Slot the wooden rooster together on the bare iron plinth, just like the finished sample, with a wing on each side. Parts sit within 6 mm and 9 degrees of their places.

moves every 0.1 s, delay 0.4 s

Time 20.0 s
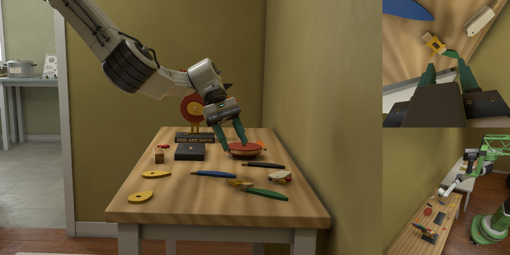C511 R531566528535582455592478532045e467506483

R502518493493491510500e499508510
R500519496495493507500
R500512498497496503500
hold
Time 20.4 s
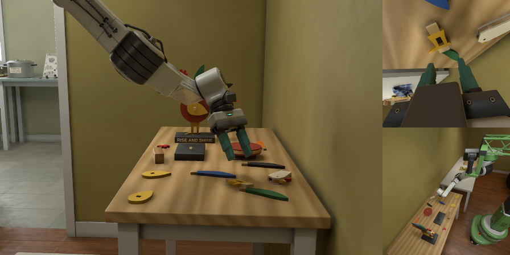C511 R534572522531581449587499550045e470504484

R500500500
hold
R500501500
R499509500500500501500
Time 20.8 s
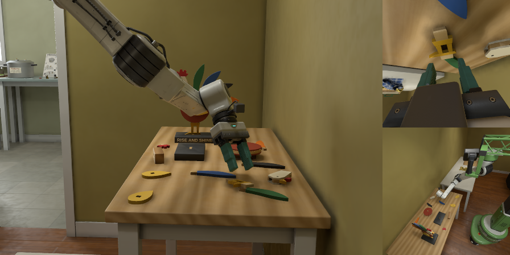C511 R534579521528580446582510557045e470505487

R498517500500500502500
R499518501
R500514500
R500509500
R499506500
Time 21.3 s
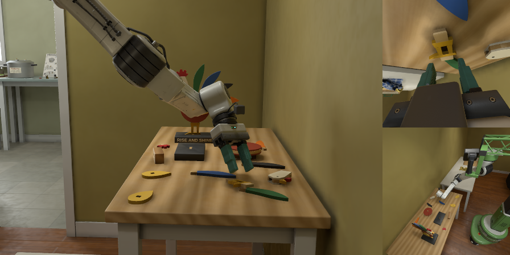C511 R534581521527580446582510557045e470506488

hold
hold
hold
R500499500500500500460
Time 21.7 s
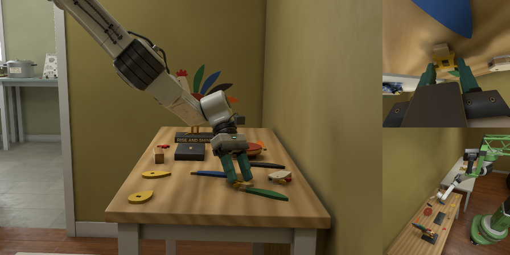C511 R534587521527580446582511557045e470508490

R500499500500500500460
R500500500500500500460
hold
R500500500500500500463
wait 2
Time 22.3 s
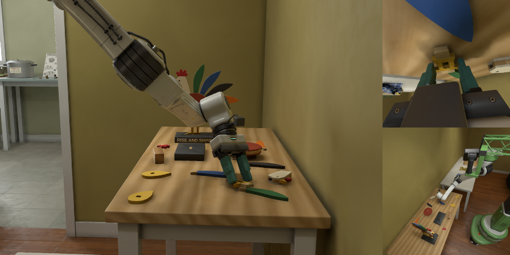C511 R533587521527580446582511557041e470508490

hold
R500496500
R500491500
R500485500
R500481500
